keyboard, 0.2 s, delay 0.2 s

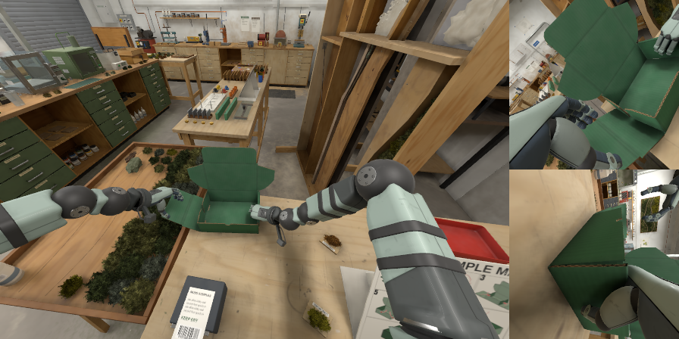R 16 634 396, -1 84 54, -97 -14 20, 4, tips 10 31 103, 19 46 104, 4 50 105, -10 53 102. L -286 510 350, 13 99 5, -32 9 -94, 59, tips 13 -3 104, 18 -75 106, 3 -75 105, -10 -76 102. Base. Head 0 43. Camera 664, 0 68 73, 100 0 0

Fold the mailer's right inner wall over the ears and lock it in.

R> d1 f4 l1 x4 L> a31 f15 s7 k2 q11 l2 x1
